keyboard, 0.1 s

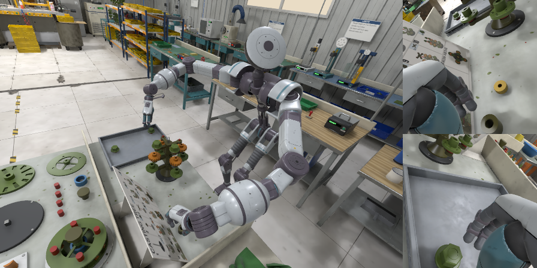R -307 796 1218, -1 100 -1, -10 -1 -99, 50, tips 21 23 153, 34 93 155, 9 93 154. L 3 816 436, -1 100 1, 77 1 -64, 42, tips 21 -27 153, 33 -89 154, 9 -89 154. Base. Camera 1643, 7 57 82, 99 -12 0

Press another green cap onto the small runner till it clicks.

R> d5 f8 s4 x1
